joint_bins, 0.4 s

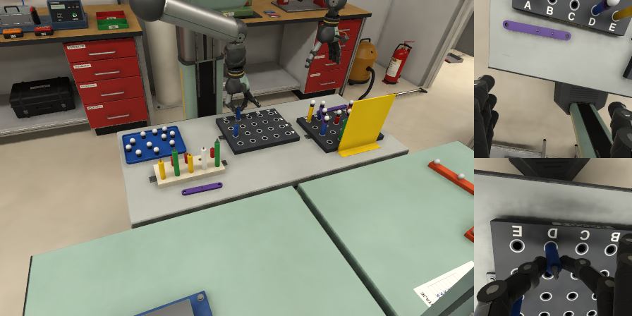R joints 81 28 -110 113 -64 -16 80, 406 -77 921, 1 10 -100, -3 99 10, 11, tips 0 -14 145, 23 83 144, 0 14 146, -23 83 144. L joints 118 61 -130 126 -70 2 -120, 414 318 1052, 0 0 -100, 0 -100 0, 126, tips 0 76 145, 23 -74 147, 0 -74 147, -23 -74 147. Torso joints 872. Base. Camera 1276 -611 1540, -64 40 -65, 50 87 4

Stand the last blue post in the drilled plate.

126 128 127 126 129 127 126 0 128 125 129 128 127 129 128 132 130 128 127 129 128 128 128 128 128 128 128 255 128 128 128 128 128 128 128 128 128 128 128 128 128 128 128 128
